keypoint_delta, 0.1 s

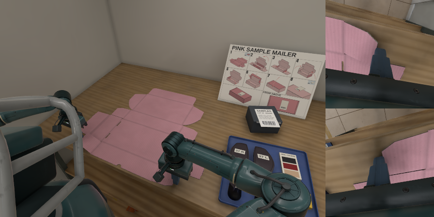R 6 683 390, 1 100 -1, -89 1 46, 0. L -421 651 607, -1 100 0, -89 0 45, 0. Base. Camera 695, -4 64 76, 100 6 0

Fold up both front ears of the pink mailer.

R499501502497500499497500499 L516482492505499498505499498 B500500500
